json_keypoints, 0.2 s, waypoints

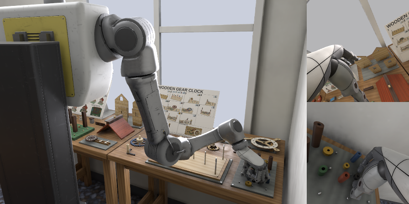R 363 -626 4, 0 0 -100, -43 -91 0, 14, tips 16 30 122, 18 72 123, 7 47 80, -11 43 71. L 649 202 370, 0 0 -100, -100 0 0, 104, tips 9 10 133, 25 -112 135, 6 -113 135, -11 -113 131. Base. Camera -565 -525 607, 90 32 -29, 33 -94 -2
{"right": {"points": [363.2, -625.9, 123.9, 370.1, -610.7, 3.8, 355.8, -641.1, 3.9], "thumb": [16.2, 29.5, 122.3], "index": [17.8, 71.7, 123.5], "middle": [6.8, 46.9, 80.4], "ring": [-10.7, 43.3, 71.1]}, "left": {"points": [649.2, 201.5, 489.7, 587.1, 201.6, 369.8, 710.8, 201.7, 369.6], "thumb": [8.8, 9.9, 133.1], "index": [24.9, -112.5, 134.8], "middle": [6.5, -112.5, 135.3], "ring": [-11.4, -113.2, 131.3]}, "base": [0.0, 0.0, 0.000]}

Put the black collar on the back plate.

{"right": {"points": [362.9, -626.0, 124.0, 369.9, -610.8, 4.0, 356.0, -641.1, 4.0], "thumb": [16.3, 31.5, 122.3], "index": [17.8, 70.3, 123.5], "middle": [6.8, 46.8, 80.8], "ring": [-10.6, 43.7, 71.8]}, "left": {"points": [649.2, 201.4, 489.7, 587.2, 201.4, 369.7, 710.9, 201.5, 369.6]}, "base": [-0.2, 0.7, 0.000]}
